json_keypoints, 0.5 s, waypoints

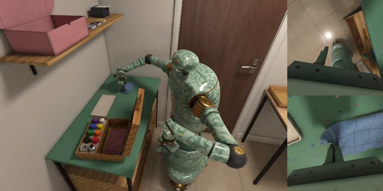R 488 -504 815, -4 -7 -100, -49 -87 8, 4. L 344 369 948, 0 0 -100, 37 -93 0, 41. Base. Camera 565 867 1750, -16 -78 -60, -98 22 -2
{"right": {"points": [493.8, -495.8, 934.9, 494.2, -493.8, 814.3, 482.6, -514.5, 816.3]}, "left": {"points": [343.9, 369.9, 1067.6, 354.9, 340.9, 947.7, 332.5, 398.1, 947.5]}, "base": [0.0, 0.0, 0.000]}

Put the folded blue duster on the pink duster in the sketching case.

{"right": {"points": [439.0, -421.9, 1109.5, 450.6, -404.1, 991.0, 438.9, -420.2, 989.1]}, "left": {"points": [344.1, 369.8, 1067.4, 355.1, 340.8, 947.5, 332.7, 398.0, 947.3]}, "base": [0.0, 0.1, 0.000]}
